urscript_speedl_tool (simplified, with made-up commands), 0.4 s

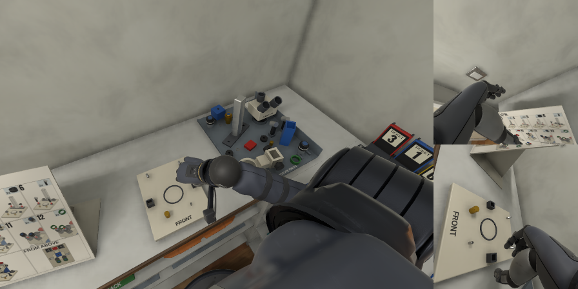R -73 560 314, 7 92 39, -98 -1 19, 28, tips 15 17 124, 15 76 125, 6 44 74, -10 40 66, -21 39 60. L -475 201 177, 0 100 0, 65 0 -76, 96, tips 15 12 123, 21 -106 124, 4 -106 125, -13 -107 122, -28 -104 102. Base. Head -40 50. Camera 645, 0 77 64, 100 0 0

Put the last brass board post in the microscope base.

right: speedl(in_tool([-0.222, -0.020, 0.078, -0.03, 0.10, -0.09]), a=5)
right: rq_move(211)
right: set_thumb([0.000, 0.010, 0.001])
right: set_index([0.000, -0.012, 0.000])
right: set_middle([0.000, 0.000, 0.000])
right: set_ring([0.000, 0.000, 0.000])
right: set_little([0.000, 0.000, 0.000])
left: speedl(in_tool([0.000, 0.000, 0.000, 0.00, 0.00, 0.00]), a=5)
left: rq_move(0)
left: set_thumb([0.000, 0.000, 0.000])
left: set_index([0.000, 0.000, 0.000])
left: set_middle([0.000, 0.000, 0.000])
left: set_ring([0.000, 0.000, 0.000])
left: set_little([0.000, 0.000, 0.000])
set_base([0.000, 0.000, 0.000])
set_head([0.00, 0.00])
